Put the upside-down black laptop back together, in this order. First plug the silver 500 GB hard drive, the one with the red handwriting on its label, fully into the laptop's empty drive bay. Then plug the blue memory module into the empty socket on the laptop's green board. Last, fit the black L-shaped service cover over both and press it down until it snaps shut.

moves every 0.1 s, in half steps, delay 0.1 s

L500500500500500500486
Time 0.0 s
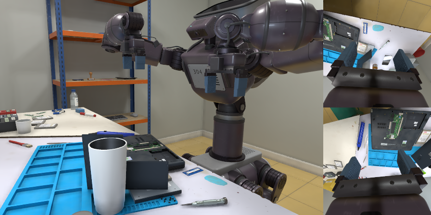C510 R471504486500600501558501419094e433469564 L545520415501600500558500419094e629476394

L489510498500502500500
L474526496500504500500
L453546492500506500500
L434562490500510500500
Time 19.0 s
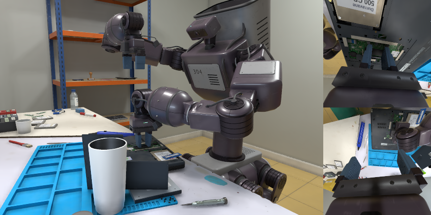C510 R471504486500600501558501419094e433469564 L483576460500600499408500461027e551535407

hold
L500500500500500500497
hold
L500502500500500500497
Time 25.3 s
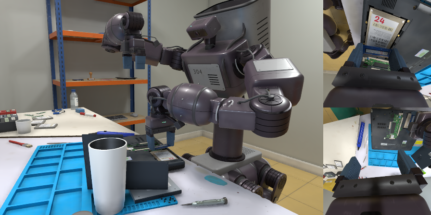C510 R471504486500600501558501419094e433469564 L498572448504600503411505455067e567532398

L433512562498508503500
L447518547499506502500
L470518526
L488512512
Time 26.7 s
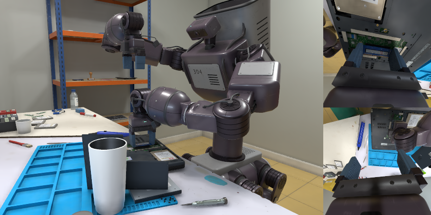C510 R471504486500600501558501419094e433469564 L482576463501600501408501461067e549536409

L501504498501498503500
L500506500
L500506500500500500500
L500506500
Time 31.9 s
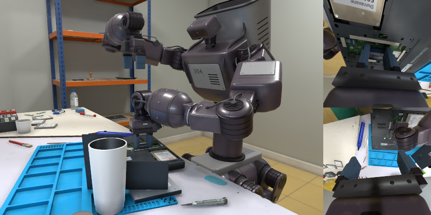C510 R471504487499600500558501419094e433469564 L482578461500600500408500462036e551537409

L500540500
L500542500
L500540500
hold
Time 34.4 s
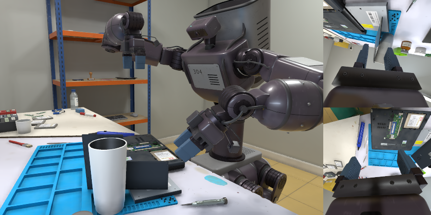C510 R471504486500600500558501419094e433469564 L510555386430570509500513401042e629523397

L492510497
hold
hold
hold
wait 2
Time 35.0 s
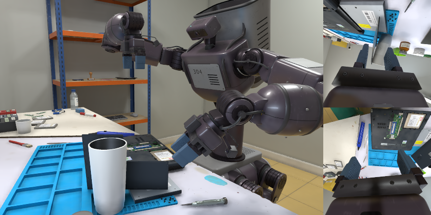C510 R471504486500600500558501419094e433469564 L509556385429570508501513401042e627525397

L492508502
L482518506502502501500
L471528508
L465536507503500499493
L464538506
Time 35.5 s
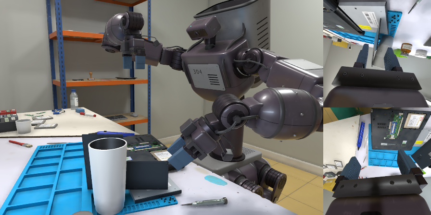C510 R471504486500600501558501419094e433469564 L506560386429570509500514401042e624528397

L465534507500500500500
L475524503
L486514501500500500493
L494506501
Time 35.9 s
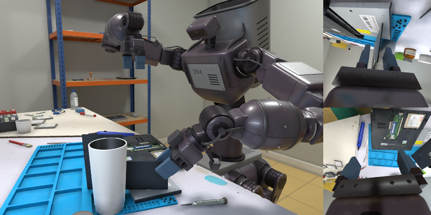C510 R471504486500600501558501419094e433469564 L499566387429570510500514401035e617535398

L499504502
hold
L500502500500500500493
L500500500
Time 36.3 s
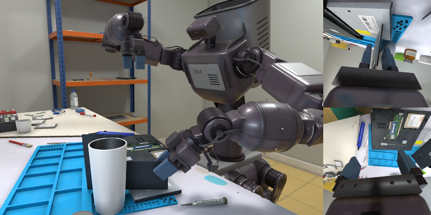C510 R471504487500600501558501419094e433469564 L498567387429570510500514401028e616535398

L500500500500500500493
hold
L500500500500500500495
hold
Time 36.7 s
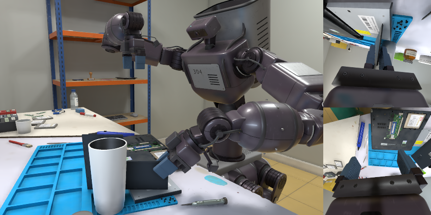C510 R471504486500600501558501419094e433469564 L498567387429570510500514401014e616535398

L500500500500500500497
hold
L500500500500500500497
hold
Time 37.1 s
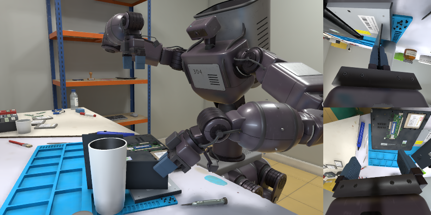C510 R471504486500600501558501419094e433469564 L498567387429570510500514401003e616535398

hold
R506508494500488500500 L501490506500500500504
R511518486500474500500 L502478513
R518530478500456500500 L500466526507502497500
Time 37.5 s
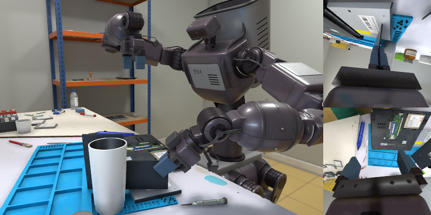C510 R471505486500600500561501420094e433469563 L498567388429570510500514401002e616535398

R521538473500446500500 L499458544515506495500
R523544470500440500500 L500454568530512490500
R524544468500440500500 L504458585543518487500
R526542469500440500500e505524461 L509472585550520484500
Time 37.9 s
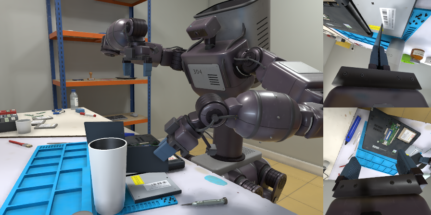C510 R476513480500600501588501453094e434477554 L498557399434571524496529404002e614532396

R525542471500438500500e506522464 L513488578553522483500
R523540470498438499500 L515502571556524481500
R524542468498440499500 L517508564558524482500
R524544468500440500500 L518510563558522482500
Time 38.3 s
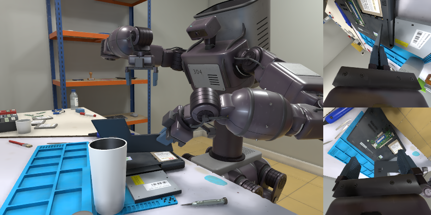C510 R481521474500600500600500490094e435481548 L501555414448564556489560421002e610535397

R525542471500440500500 L520510562558522482500
R525540471500440500500 L519508561556522481500
R525542471499440502500e514522466 L520508559556524481500
R526542469497440501500e517520466 L519508556556524481500
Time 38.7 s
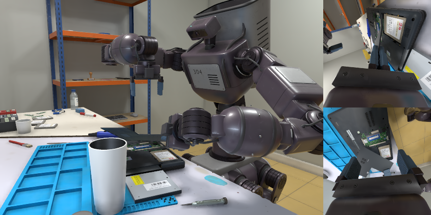C510 R486530468500600501594500534094e437487540 L505557427467540585489588454002e605545401

R527542467498442499500e518522464 L519506554555522483500
R530548462500452500500 L514504546544518485500
R533552457500462500500 L511504532532512489500
R535552458500472500500 L507502516518506494500
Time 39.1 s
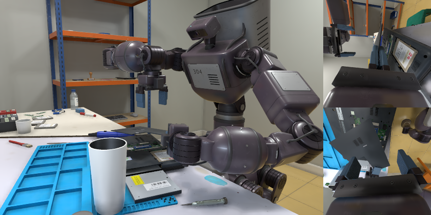C510 R493541460500600500570500571094e443494529 L508558439485505599498600495002e600556409

R531548465500480500500
R519538477500488500500
R508526491 L498500499500500500500
R501512498
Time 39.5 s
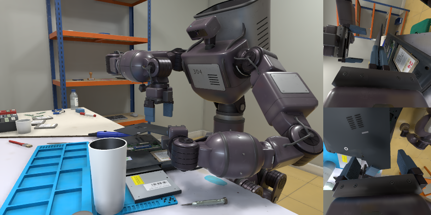C510 R499550453500600501560499580094e447499523 L509558440487500599500600500002e600556409

R500504500 L499500502
R500500500
hold
hold
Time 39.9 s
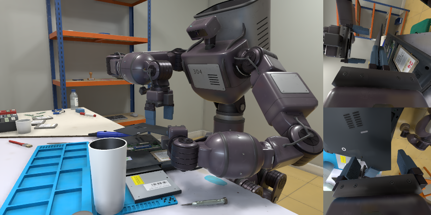C510 R499551453500600500560500580094e447499523 L509558440487500599500600500002e600556409

hold
R501506498
R499516497497500501500
R500526496
R499528494
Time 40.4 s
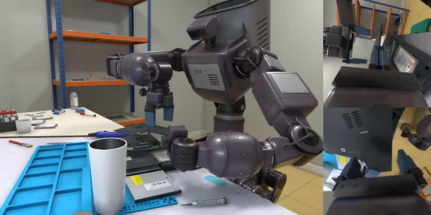C510 R499553453500600499560501580094e447500523 L509558440487500599500600500002e600556409

R499526497500502500500
R498522499
R500514500
R500508500
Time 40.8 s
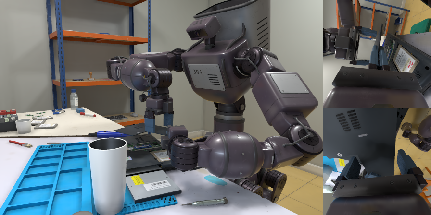C510 R498558452500600499561501579094e447503523 L509558440487500599500600500002e600556409

R500504500
hold
hold
R500500500500500500497
hold
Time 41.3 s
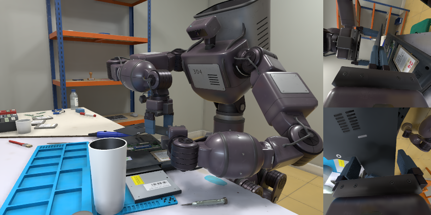C510 R498559452500600499561501579094e447504523 L509558440487500599500600500002e600556409

hold
R500500500500500500497
hold
R500500500500500500497
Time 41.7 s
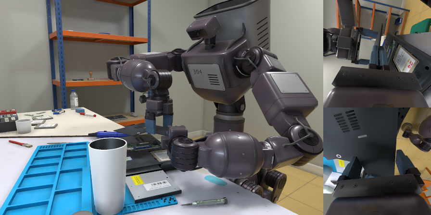C510 R498559452500600499561501579088e447504523 L509558440487500599500600500002e600556409

hold
R500500500500500500497
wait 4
L500500500500500500516
hold
hold
hold
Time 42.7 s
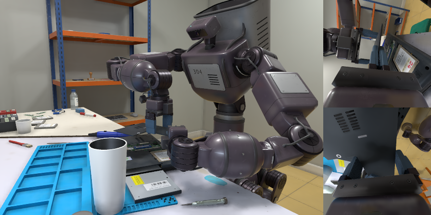C510 R498559452500600499561501579084e447504523 L509558440487500599500600500002e600556409

hold
hold
L503500488
L506500468
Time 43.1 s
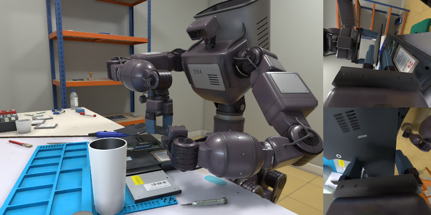C510 R498559452500600499561501579084e447504523 L509558440487500599500600500018e600556409

L508494441e497478482
L510488419e494470475
R499504497500504500500 L512470404500500500522e492464471
R500512496500514500500 L512454404e490460470
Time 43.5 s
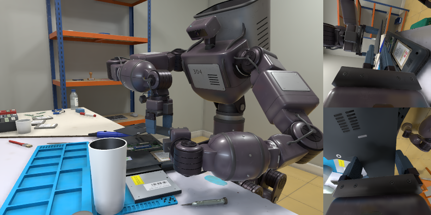C510 R498559452500600499561501579084e447504523 L510557429487500599500600500018e600552406

R501524491500528500500 L509444416
R502534489500540500500e510518492 L508454437
R501540487500546500500 L505472461
R499542486500546500500 L503488483
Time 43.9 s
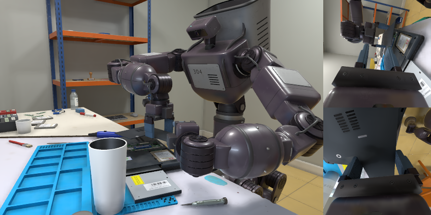C510 R499564451500600499575501567084e449507522 L513547411487500599500600500040e598545401

R500542488501542498500
R501540491501532498500
R501532494500520500500 L500500500
R501522498
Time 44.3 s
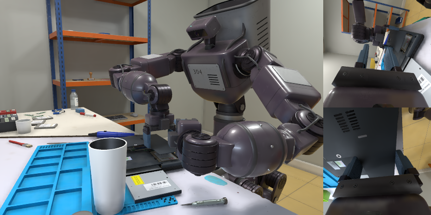C510 R499572448500600500591500541084e451513521 L513545409487500599500600500040e597544400

R500512500
hold
hold
hold
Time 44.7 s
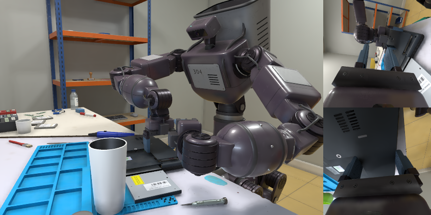C510 R499576448500600500592500538084e452515521 L513545409487500599500600500040e597544400

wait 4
R499502502
R501506503
R501508503
R499506502
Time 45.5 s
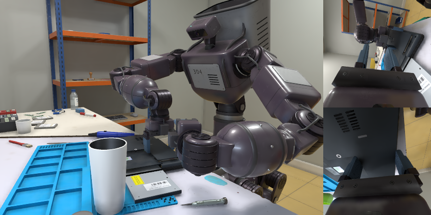C510 R499577448500600500592500538084e452516521 L513546409487500599500600500040e597544400

R500506500
R500506500
R500498500
hold
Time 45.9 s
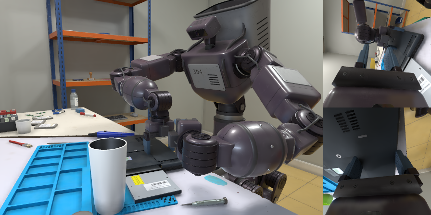C510 R499577448500600500592500538084e452516521 L513545409487500599500600500040e597544400

hold
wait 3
R500500500500500500506
hold
hold
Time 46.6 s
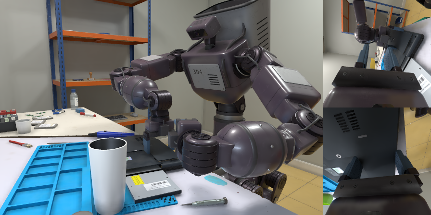C510 R499577448500600500592500538086e452516521 L513545409487500599500600500040e597544400

hold
R500498500
R500490500
R499484502
R495486504
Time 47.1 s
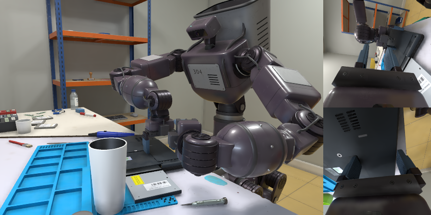C510 R499576448500600500592500538090e452516521 L513546409487500599500600500040e597544400

R486492508
R469496516502498501500
R455500524
R454506525
